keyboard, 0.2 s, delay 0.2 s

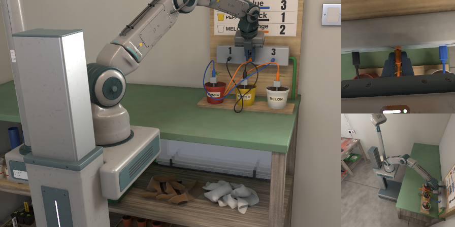R 315 357 1653, 15 88 44, 94 2 -34, 13. Base. Camera 540, -1 33 94, 100 4 0

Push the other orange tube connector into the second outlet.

> s1 x13
